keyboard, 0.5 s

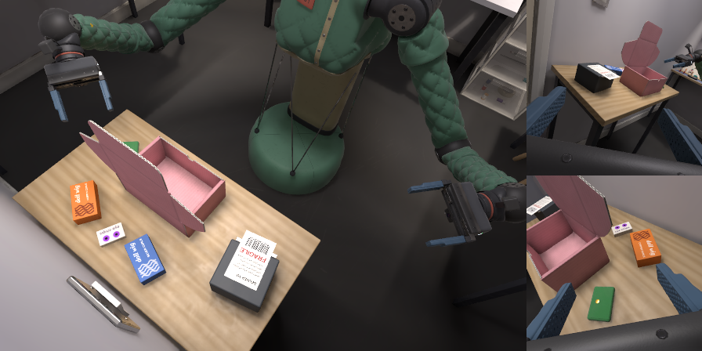R -386 640 540, 32 50 -80, -93 2 -36, 96. L 397 621 281, -99 7 -15, -16 -11 98, 110. Base. Camera 788, 7 86 51, 100 -8 0

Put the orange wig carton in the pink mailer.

R> a29 f20 s111 i12 q12 j9
